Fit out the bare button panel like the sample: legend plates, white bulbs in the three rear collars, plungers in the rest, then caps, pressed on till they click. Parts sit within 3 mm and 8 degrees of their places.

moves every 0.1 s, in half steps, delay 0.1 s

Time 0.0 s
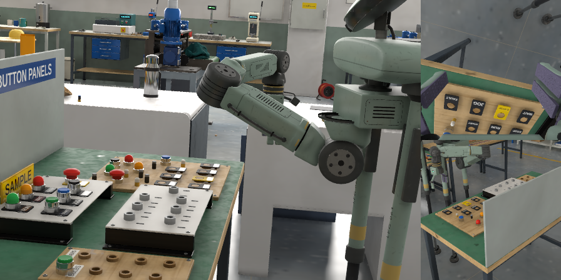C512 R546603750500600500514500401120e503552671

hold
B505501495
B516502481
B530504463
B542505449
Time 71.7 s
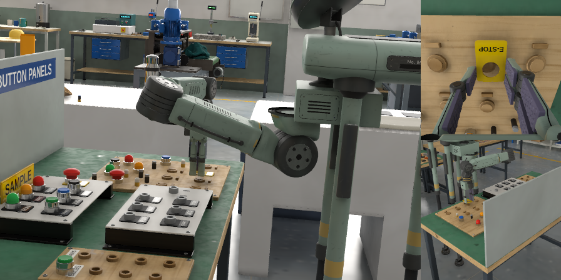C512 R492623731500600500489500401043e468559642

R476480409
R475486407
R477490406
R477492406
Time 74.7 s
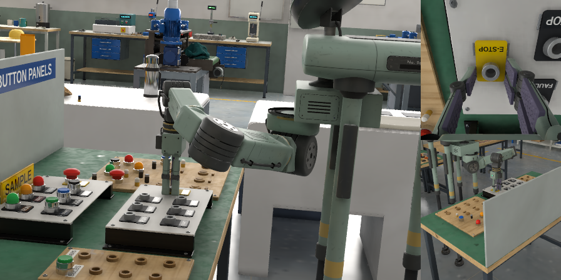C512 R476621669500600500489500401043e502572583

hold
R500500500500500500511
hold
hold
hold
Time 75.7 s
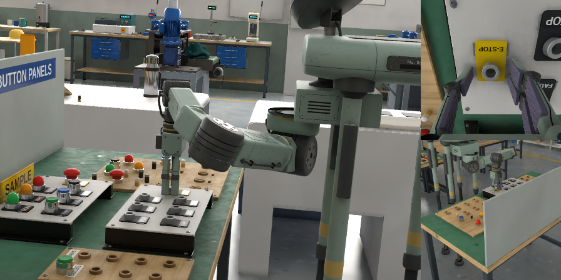C512 R476620669500600500489500401054e502572583

R479466532
R465474553
R452486569
R448496577
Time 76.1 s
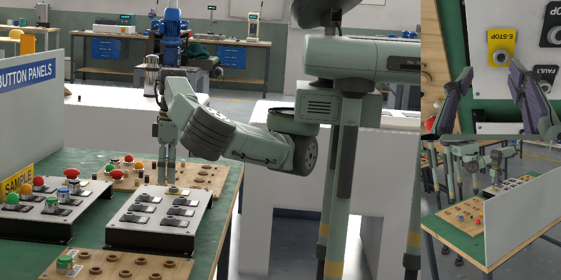C512 R473614673500600500489500401054e496567589

R447500581
R447502581
R445504582
R448510577
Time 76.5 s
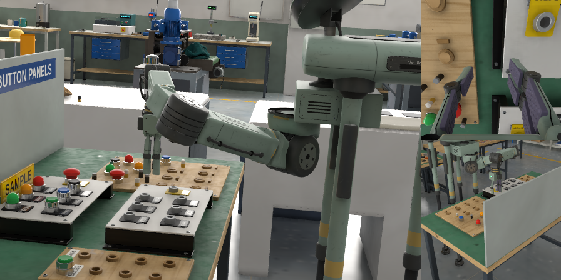C512 R462613690501600500489500401054e482564606

R450516573
R459522561
R473526540
R485522520
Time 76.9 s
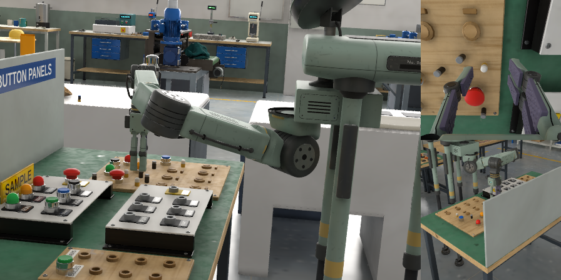C512 R451615707501600500489500401054e472564621

hold
hold
hold
R500514500500500500472
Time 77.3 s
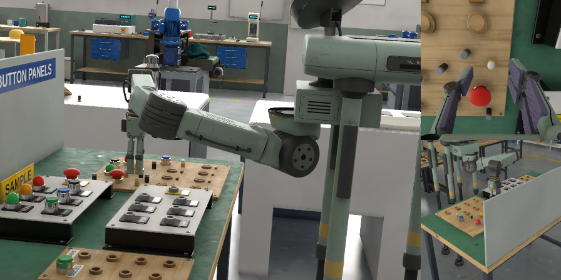C512 R448619711500600500489500401054e471566623

R500530500
R502536499
R500530500
R501518502
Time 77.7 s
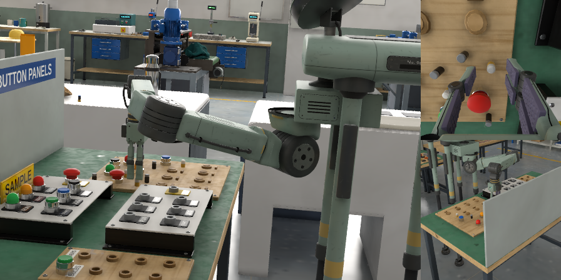C512 R448624710500600500489500401042e471568623

hold
hold
hold
R499500498500500500474
hold
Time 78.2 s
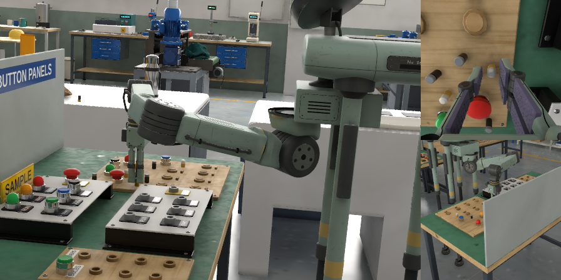C512 R448626711500600500489500401026e470569623

R500500500
hold
hold
hold
